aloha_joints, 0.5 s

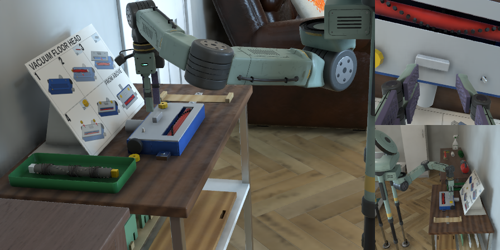R joints -54 103 79 105 -105 -97 115, 702 0 102, 0 0 -100, -21 98 0, 46. Torso joints 550. Base. Camera 123 1524 696, 28 -88 -38, -96 -27 -8
[-0.945, 1.794, 1.381, 1.828, -1.835, -1.689, 2.011, 0.39, 0.550, 0.000, 0.000, 0.000]

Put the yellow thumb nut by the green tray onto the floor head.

[-1.147, 1.834, 1.423, 1.783, -1.864, -1.655, 1.423, 0.39, 0.550, 0.000, 0.000, 0.000]
